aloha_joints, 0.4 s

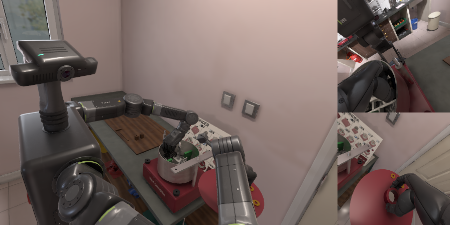R joints 126 76 -111 122 78 -72 47, 425 -326 342, 0 0 -100, 100 1 0, 41, tips 15 17 125, 24 73 126, 6 74 125, -10 43 56, -22 42 51. L joints 89 4 -103 42 115 -111 -136, 498 102 186, 6 15 -99, 100 4 6, 16, tips 14 -25 124, 15 -68 125, 6 -45 63, -10 -43 56, -22 -42 51. Torso joints 381. Base. Camera -46 -549 812, 56 71 -43, 80 -59 8
[1.552, 0.073, -1.799, 0.727, 2.006, -1.935, -2.377, 0.16, 0.014, -0.025, 0.124, 0.015, -0.068, 0.125, 0.006, -0.045, 0.063, -0.010, -0.043, 0.056, -0.022, -0.042, 0.051, 2.206, 1.325, -1.943, 2.124, 1.359, -1.248, 0.825, 0.43, 0.015, 0.017, 0.125, 0.024, 0.073, 0.126, 0.006, 0.074, 0.125, -0.010, 0.043, 0.056, -0.022, 0.042, 0.051, 0.381, 0.000, 0.000, 0.000]

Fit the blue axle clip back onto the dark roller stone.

[1.553, 0.073, -1.799, 0.726, 2.004, -1.935, -2.378, 0.20, 0.014, -0.022, 0.124, 0.015, -0.071, 0.125, 0.006, -0.045, 0.063, -0.010, -0.043, 0.056, -0.021, -0.042, 0.050, 2.205, 1.325, -1.942, 2.123, 1.359, -1.248, 0.825, 0.27, 0.017, 0.047, 0.117, 0.022, 0.058, 0.122, 0.006, 0.059, 0.120, -0.011, 0.043, 0.056, -0.022, 0.042, 0.050, 0.381, 0.000, 0.000, 0.000]
